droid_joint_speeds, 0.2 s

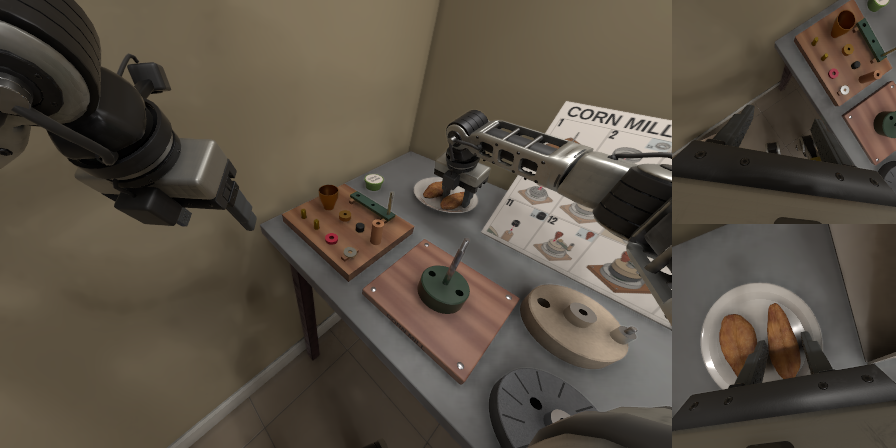R joints 72 54 -73 66 -120 85 82, 544 -484 23, 12 -32 -94, -94 -35 0, 47. L joints 84 28 -60 122 -104 107 64, 396 57 203, 38 -16 -91, -38 -93 0, 80. Torso joints 391. Base. Camera 120 -24 410, 71 -21 -67, -28 -96 0

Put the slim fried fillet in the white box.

[-0.01, -0.01, 0.00, -0.01, 0.00, -0.01, 0.00, 0.74, 0.00, 0.00, 0.00, 0.00, 0.00, 0.00, 0.00, 0.27, 0.000, 0.000, 0.000, 0.00]
